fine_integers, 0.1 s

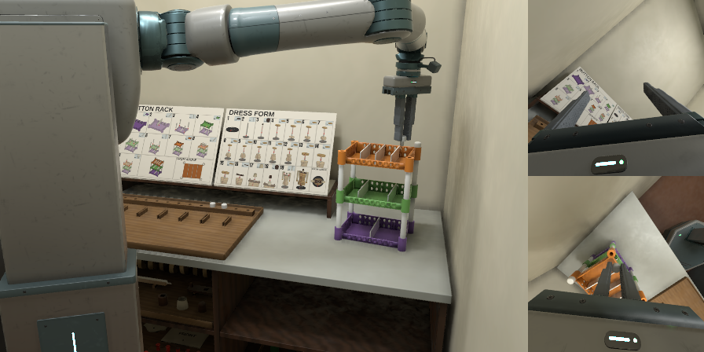R 188 -852 344, 1 1 -100, -18 98 1, 19. L 524 67 347, 74 -56 37, -57 -25 78, 128. Base. Camera -1023 -166 624, 93 -22 -28, -23 -97 0
18765,-85198,34396,-2768,31231,105,1894,52407,6718,34739,12824,2277,13077,12800,0,0,0

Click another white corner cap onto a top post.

17230,-86840,33549,-2771,31265,5,0,52441,6719,34724,12821,2286,13076,12800,3,-13,-1
